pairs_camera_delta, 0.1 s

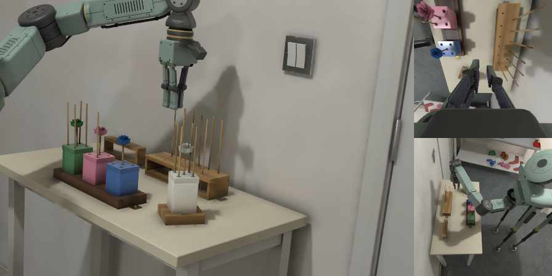R -78 -90 1566, -9 97 23, 71 -9 69, 15. Base. Camera 520, 8 -97 -23

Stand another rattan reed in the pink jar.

position x=+51 y=+9 z=+13 rotation rx=+0.4 ry=+0.2 rz=-0.5 | base forward=+0 left=+0 turn_left=+0.0
